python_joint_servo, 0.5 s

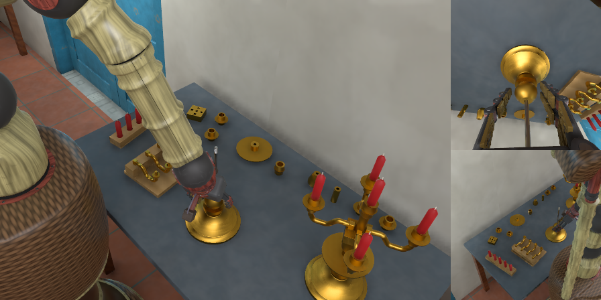R joints 44 -7 84 82 65 30 -133, 428 -207 843, 40 24 -88, -50 87 0, 68. Torso joints 290. Base. Camera -22 -741 1700, 48 53 -70, 77 -64 4
arm.servo_j([0.763, -0.130, 1.458, 1.426, 1.128, 0.521, -2.320])
arm.gripper.move(0.068)
torso.move(0.290)
base.move(0.000, 0.000, 0.000)

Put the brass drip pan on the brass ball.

arm.servo_j([0.773, -0.184, 1.326, 1.572, 0.975, 0.507, -2.179])
arm.gripper.move(0.048)
